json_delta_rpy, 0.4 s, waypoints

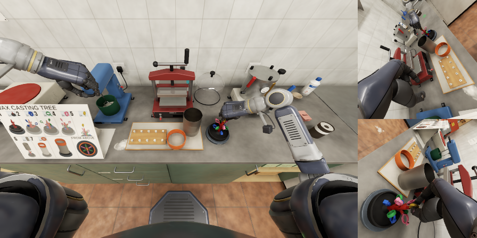R 474 -229 160, 35 0 -94, 4 100 2, 0, tips 15 36 125, 17 52 126, 6 45 66, -10 41 59, -22 41 53. L 442 320 351, 24 4 -97, -19 98 -1, 12, tips 15 -28 124, 15 -66 125, 7 -43 74, -9 -40 66, -21 -39 59. Base. Head 0 53. Camera 107 0 641, 61 0 -80, 0 -100 0

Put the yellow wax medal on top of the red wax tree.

{"right": {"position": {"x": 0.3, "y": -0.4, "z": -1.6}, "grip": 0.03, "thumb": {"thumb_x": -0.3, "thumb_y": -4.6, "thumb_z": 0.2}, "index": {"index_x": -0.9, "index_y": 6.2, "index_z": 1.1}, "middle": {"middle_x": 0.0, "middle_y": -1.0, "middle_z": 0.8}, "ring": {"ring_x": -0.2, "ring_y": 0.2, "ring_z": -0.1}, "little": {"little_x": 0.7, "little_y": -0.1, "little_z": 0.4}}, "left": {"thumb": {"thumb_x": -0.3, "thumb_y": 0.3, "thumb_z": 0.1}, "index": {"index_x": 0.0, "index_y": 0.0, "index_z": 0.1}, "middle": {"middle_x": -0.1, "middle_y": -0.1, "middle_z": 0.2}, "ring": {"ring_x": 0.0, "ring_y": 0.0, "ring_z": 0.2}, "little": {"little_x": 0.3, "little_y": 0.0, "little_z": 0.0}}, "head": {"pan": -0.1, "tilt": 0.0}}
